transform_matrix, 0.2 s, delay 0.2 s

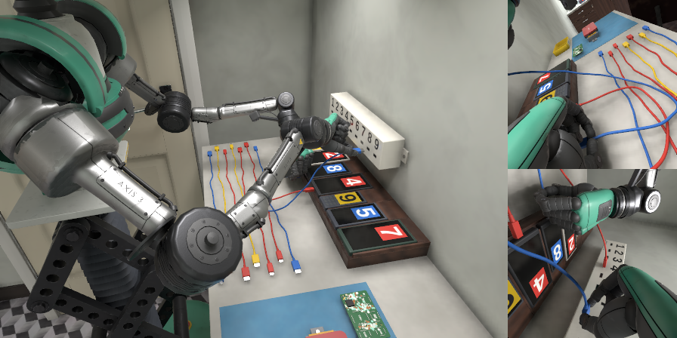R 598 -40 1016, 84 -8 -54, 9 100 0, 4, tips 17 34 125, 15 60 126, 7 45 65, -10 42 57, -22 41 52. L 483 79 879, -11 -9 -99, -5 99 -9, 0, tips 17 -38 106, 19 -54 108, 6 -43 69, -10 -41 61, -21 -40 56. Base. Camera 214 -686 1418, 18 83 -52, 97 -25 -6
right matrix: -0.535 0.093 0.839 0.598 0.047 0.996 -0.081 -0.040 -0.843 -0.004 -0.537 1.016; gripper: 0.004; thumb: 0.017 0.034 0.125; index: 0.015 0.060 0.126; middle: 0.007 0.045 0.065; ring: -0.010 0.042 0.057; little: -0.022 0.041 0.052
left matrix: -0.993 -0.050 -0.109 0.483 -0.040 0.995 -0.093 0.079 0.113 -0.088 -0.990 0.879; gripper: 0.000; thumb: 0.017 -0.038 0.106; index: 0.019 -0.054 0.108; middle: 0.006 -0.043 0.069; ring: -0.010 -0.041 0.061; little: -0.021 -0.040 0.056
base: 0.000 0.000 0.000

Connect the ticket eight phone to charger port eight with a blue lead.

right matrix: -0.539 0.035 0.841 0.607 -0.020 0.998 -0.055 -0.039 -0.842 -0.047 -0.537 1.016; gripper: 0.000; thumb: 0.017 0.041 0.123; index: 0.016 0.053 0.124; ring: -0.010 0.043 0.058; little: -0.021 0.041 0.053
left matrix: -0.990 -0.052 -0.128 0.491 -0.040 0.995 -0.093 0.080 0.132 -0.087 -0.987 0.883; thumb: 0.018 -0.042 0.104; index: 0.020 -0.050 0.105; little: -0.021 -0.040 0.055
